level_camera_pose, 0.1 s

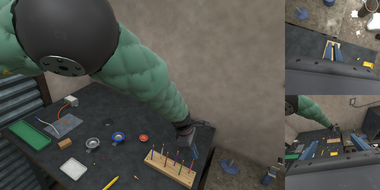R -15 167 32, 44 34 83, 89 -5 -45, 110. L 253 573 442, 45 87 -22, -45 0 -89, 7. Camera 727, 3 54 84, 100 -6 0
R496542258544534583589495455110 L563643361545587478455500411007

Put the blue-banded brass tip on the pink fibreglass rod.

L563644360545587478455500411000
